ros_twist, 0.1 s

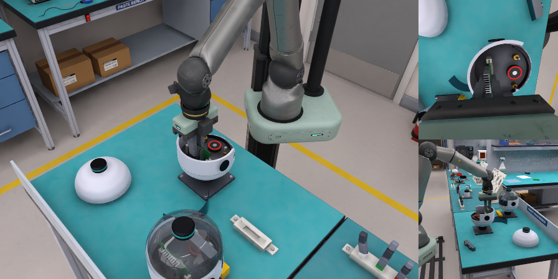R 378 -317 145, 0 0 -100, -64 77 0, 13. Base. Camera 1065 -337 799, -74 6 -67, 8 100 0

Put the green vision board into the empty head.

twist: {linear: {x: 0.000, y: 0.000, z: 0.000}, angular: {x: 0.00, y: 0.00, z: 0.00}}
gripper: {position: 0.026}
cmd_vel: {linear: {x: 0.000, y: 0.000}, angular: {z: 0.00}}
